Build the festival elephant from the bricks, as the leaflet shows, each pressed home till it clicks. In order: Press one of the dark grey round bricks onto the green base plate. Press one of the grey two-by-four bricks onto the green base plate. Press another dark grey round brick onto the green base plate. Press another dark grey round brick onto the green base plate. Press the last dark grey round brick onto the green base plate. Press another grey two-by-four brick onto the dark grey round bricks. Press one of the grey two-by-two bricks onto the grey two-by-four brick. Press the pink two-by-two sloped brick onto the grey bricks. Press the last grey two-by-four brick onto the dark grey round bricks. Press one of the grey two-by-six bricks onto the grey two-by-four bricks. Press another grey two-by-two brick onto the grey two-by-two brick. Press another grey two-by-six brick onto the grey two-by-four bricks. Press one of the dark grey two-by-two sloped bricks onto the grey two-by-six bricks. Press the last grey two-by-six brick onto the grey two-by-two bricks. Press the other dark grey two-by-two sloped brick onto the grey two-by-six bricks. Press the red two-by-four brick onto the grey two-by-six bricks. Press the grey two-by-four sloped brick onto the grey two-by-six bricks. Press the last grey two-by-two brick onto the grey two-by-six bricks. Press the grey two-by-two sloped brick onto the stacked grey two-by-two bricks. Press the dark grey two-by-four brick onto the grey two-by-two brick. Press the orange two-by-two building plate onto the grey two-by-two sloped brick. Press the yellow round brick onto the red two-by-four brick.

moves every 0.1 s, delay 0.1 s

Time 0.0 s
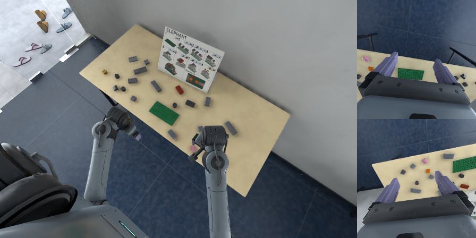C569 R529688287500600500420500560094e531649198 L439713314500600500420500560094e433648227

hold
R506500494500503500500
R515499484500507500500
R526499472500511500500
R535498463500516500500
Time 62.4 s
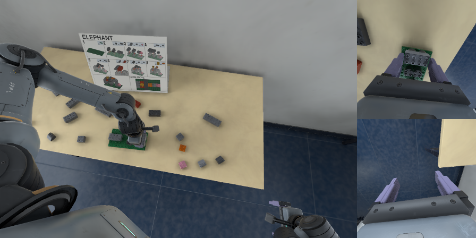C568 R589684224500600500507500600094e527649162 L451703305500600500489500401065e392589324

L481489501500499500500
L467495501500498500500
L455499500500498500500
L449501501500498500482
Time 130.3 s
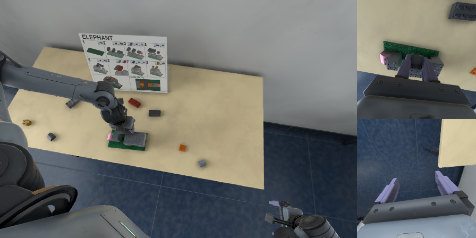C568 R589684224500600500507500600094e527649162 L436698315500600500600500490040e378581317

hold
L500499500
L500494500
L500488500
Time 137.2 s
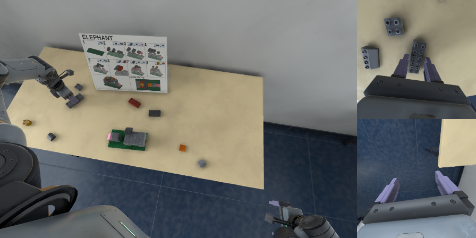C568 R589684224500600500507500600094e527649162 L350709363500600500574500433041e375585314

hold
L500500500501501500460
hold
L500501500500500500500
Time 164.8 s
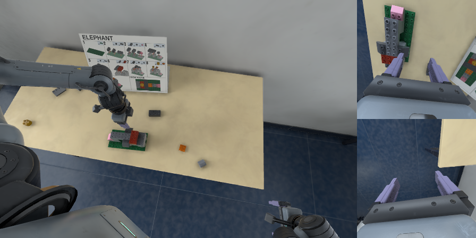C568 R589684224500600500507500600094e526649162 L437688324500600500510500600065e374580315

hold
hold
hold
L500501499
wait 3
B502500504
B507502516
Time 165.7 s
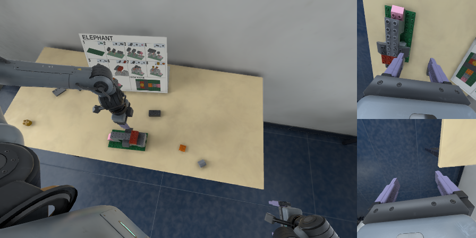C568 R589684224500600500506500600094e527649163 L437688324500600500509500600065e374580314

B515505533
B522509548
B527511559
B530512565
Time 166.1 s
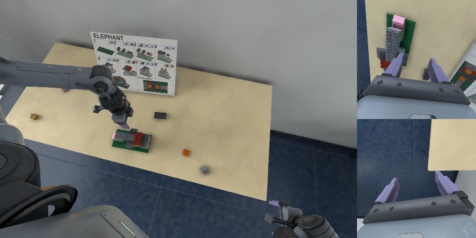C568 R591681236500600500499500600094e534646170 L433684325500600500502500600065e371576310

L500500500 B530512565
B528511560
B523508550
B517504537
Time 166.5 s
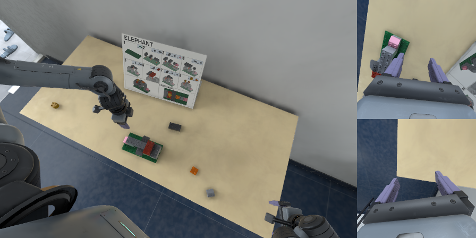C569 R594683228500600500503500600094e535648166 L438687322500600500506500600065e375579309

B509502521
hold
hold
hold
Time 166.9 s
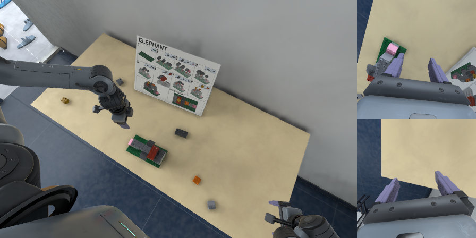C569 R587684218500600500508500600094e524650157 L436688320500600500511500599065e374580311

hold
hold
hold
hold
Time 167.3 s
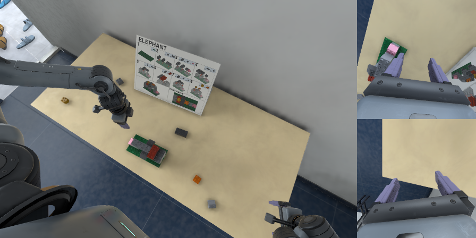C569 R591683221500600500506500600094e529648159 L439687320500600500509500600065e376579310

R500502500 L500502500
R500508500e500508500 L500508500e500508500
R500515500e501516500 L500515500e500515500
R500516499e501518500 L500516499e499517500
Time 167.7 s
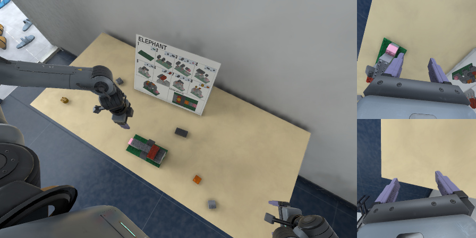C569 R591687221500600500506500600094e529651159 L439691320500600500509500600065e376581310

R500511500e501513500 L500511500e499512499
hold
hold
hold
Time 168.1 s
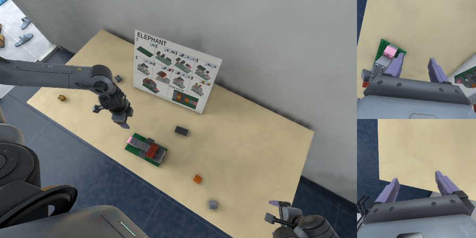C568 R593684222500600500507500600094e531649161 L442687323500600500510500599065e379580314

hold
hold
L492502510500504501514
L484503522500509501500
L476503533501513502500
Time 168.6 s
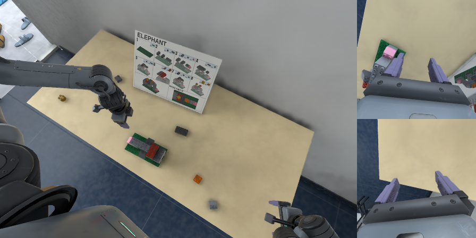C568 R593684222500600500507500600094e530649161 L440688326499600500515500599065e378579313

L470503540501516503500
L468504544501518503500
L467504545501518503500
L467505545502518503500
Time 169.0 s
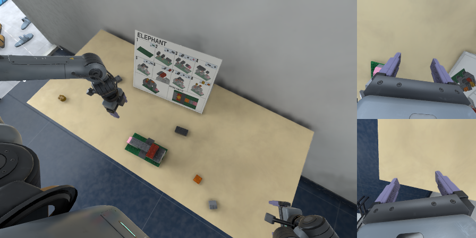C568 R593684222500600500507500600094e530649161 L427690344496600501539500592079e378578313

L467505545502518503500
L467505545502519503500
L467504545502519502500
L467504545503518502500
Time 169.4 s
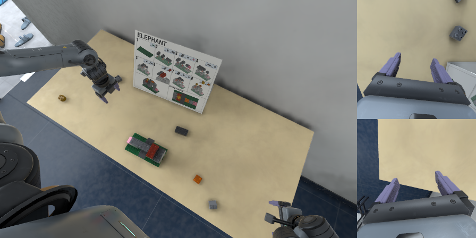C568 R593684222500600500507500600094e530649161 L410693367493600506566500575079e380580314

L467504545503518502500
L468505545503519503500
L468505545503519502500e519510511
L470505541503517502500e523511513
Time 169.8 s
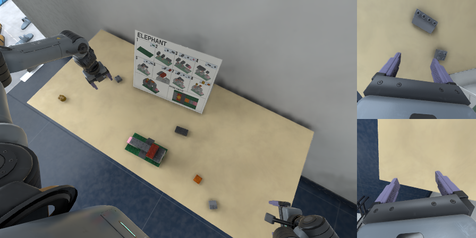C568 R593684222500600500507500600094e531649161 L395695387492599512584500554079e386584319

L474505537503515502500e527514513
L482509525502511501500
L491511514502506501500
L496511505501503501500
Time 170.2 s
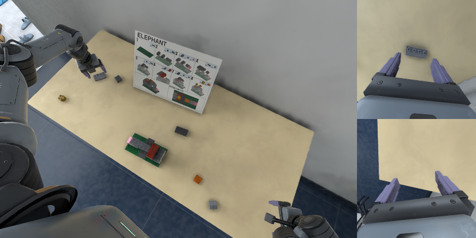C568 R593684222500600500507500600094e531649161 L387698398493598516592500539079e397590323

L498508501
L500504501
hold
hold
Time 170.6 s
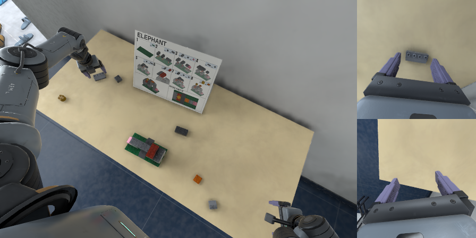C568 R593684222500600500507500600094e531649161 L387700399493598516592500538079e400593324

hold
L500505499
L500510500501499500500
L500514500
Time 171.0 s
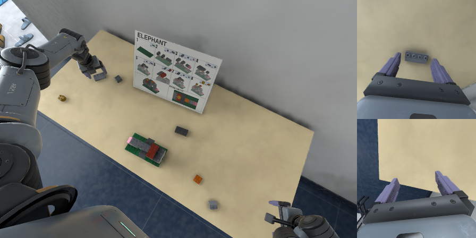C568 R593684222500600500507500600094e531649161 L387703399493598517592500539079e401594324

L501514500500500500460
L501509500500500500460
L500504500500500500460
hold
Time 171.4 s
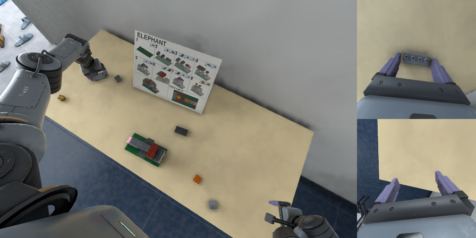C568 R593684222500600500507500600094e530649161 L387706399493598517592500539079e405598324

hold
L500500500500500500460
L500500500500500500490
L500500500500500500490
L500500500500500500490
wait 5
L502492498500499500500
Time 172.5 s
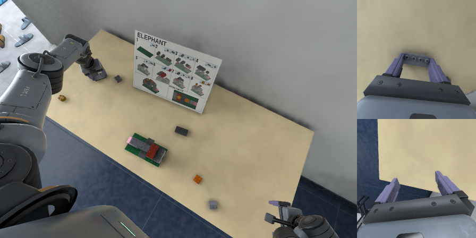C568 R593684222500600500507500600094e531649161 L387707399493598517592500539063e406599324

L505485494500498500500
L511484485499496500500
L520488475499495499500
L528489467500495499500
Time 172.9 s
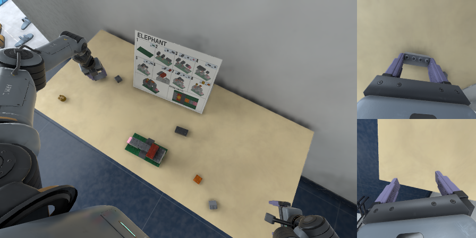C568 R593684222500600500507500600094e531649161 L391701394492598516590500543063e391589320

L533490460500494500500
L537490455500493500500
L539490454499492499500
L538491454499492499500
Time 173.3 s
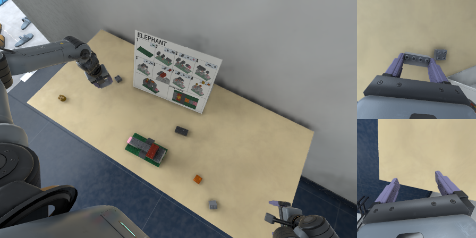C568 R593684222500600500507500600094e531649161 L407695374490598516584500554063e380581315

L537491454499493500500
L538491453499493500500
L537490454499492500500
L537491454499492499500
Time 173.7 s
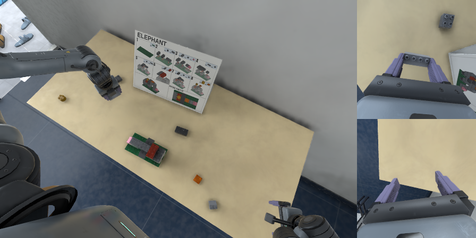C568 R593684222500600500507500600094e531649161 L423691353488598514578500563063e379580314

L537491454500492500500
L537490455500492500500
L538490455499492500500
L537490455499492500500e525516514
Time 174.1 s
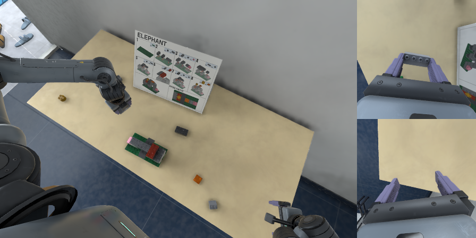C568 R593684222500600500507500600094e531649161 L440686333487598513569499572063e384585317

L537490455500492500500e532513518
L537491455499492500500e542509522
L537493454499492500500e553505525
L538495454500492500500e564500527
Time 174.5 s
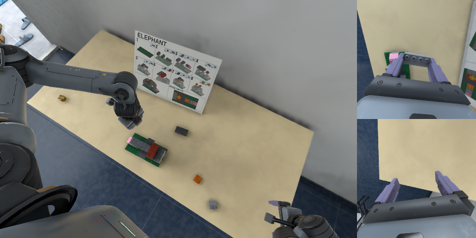C568 R593684222500600500507500600094e531649161 L454683315487598511562499579063e402589326

L537498455500492500500e573496523
L536500455499491501500e580492517
L536500455499491500500e585487509
L532502460499493500500e579486500
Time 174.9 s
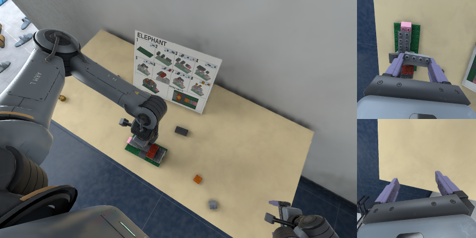C568 R593684222500600500507500600094e531649161 L471682295485598510552499586063e437585334

L525505468499494500500e563489494
L516509480500496500500e543493493
L506512492e521499495
L501511498e506502498
